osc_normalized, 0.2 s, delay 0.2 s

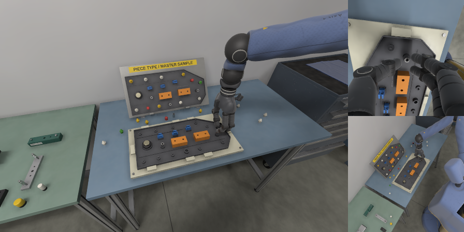R 628 -239 66, -8 -1 -100, -96 -27 7, 18, tips 0 -21 177, 15 20 178, -15 20 178. Head -2 43. Camera 139 -9 596, 73 -2 -68, -3 -100 0

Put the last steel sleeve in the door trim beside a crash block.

[0.173, 0.230, 0.001, 0.008, -0.012, 0.179, 0.75, 0.000, 0.000, 0.000, 0.000, 0.000, 0.000, 0.000, 0.000, 0.000, 0.000, 0.000]
